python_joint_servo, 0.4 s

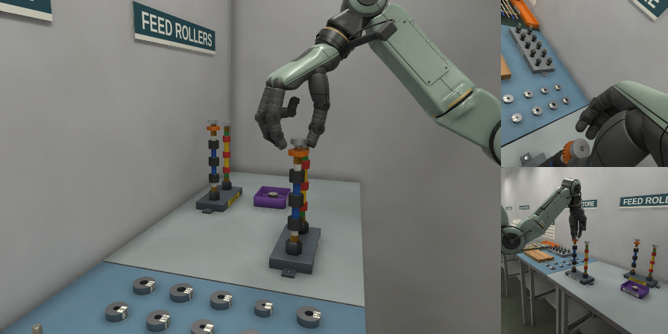R joints 26 19 117 20 -103 -23, 588 -156 243, 0 0 -100, 99 13 0, 38, tips 19 26 149, 31 83 150, 9 83 149, -13 48 80. Torso joints 710. Base. Camera 724 454 338, -9 -97 -23, -100 9 2
arm.servo_j([0.457, 0.334, 2.041, 0.349, -1.803, -0.404])
arm.gripper.move(0.038)
arm.move_thumb(0.019, 0.026, 0.149)
arm.move_index(0.031, 0.083, 0.150)
arm.move_middle(0.009, 0.083, 0.149)
arm.move_ring(-0.013, 0.048, 0.080)
torso.move(0.710)
base.move(0.000, 0.000, 0.000)

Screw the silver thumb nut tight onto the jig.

arm.servo_j([0.464, 0.316, 2.069, 0.347, -1.809, -0.397])
arm.gripper.move(0.030)
arm.move_thumb(0.019, 0.027, 0.149)
arm.move_index(0.031, 0.075, 0.150)
arm.move_middle(0.009, 0.077, 0.149)
arm.move_ring(-0.013, 0.048, 0.079)
